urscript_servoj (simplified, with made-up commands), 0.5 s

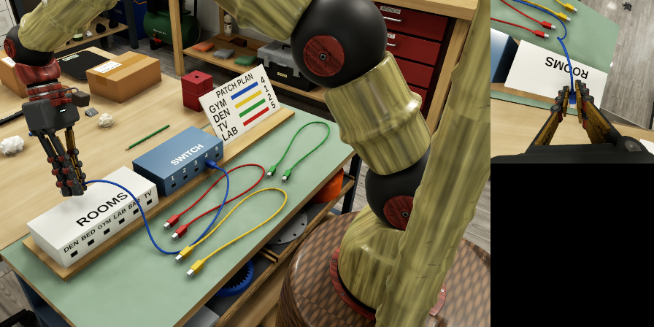R joints -10 36 21 67 14 77 -16, 626 176 115, -38 16 -91, -30 91 29, 13. Torso joints 128. Base. Camera -49 496 670, 48 -64 -60, -79 -61 0
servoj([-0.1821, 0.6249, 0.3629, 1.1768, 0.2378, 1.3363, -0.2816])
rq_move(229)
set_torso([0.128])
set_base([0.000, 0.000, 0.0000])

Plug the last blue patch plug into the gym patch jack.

servoj([-0.2688, 0.1012, 0.5959, 1.7050, 0.1118, 0.7361, -0.6132])
rq_move(255)
set_base([0.000, 0.000, -0.0001])
